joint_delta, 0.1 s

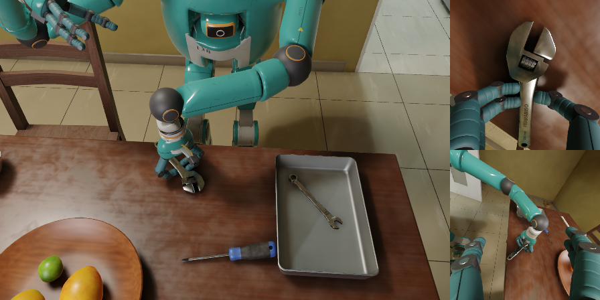R joints 53 67 28 115 -60 87 -134, 436 -230 325, 24 86 -44, 93 -7 36, 126, tips 0 -75 146, 12 74 147, -12 74 147. L joints 107 19 -68 64 -103 93 18, 544 -65 -1, -3 3 -100, 66 -75 -4, 16, tips 0 19 128, 12 -15 130, -12 -13 130. Torso joints 356. Camera 1101 83 754, -64 -4 -77, -6 100 0

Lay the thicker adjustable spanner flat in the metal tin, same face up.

L504501502501503504501485t500487493i500512494m500513493
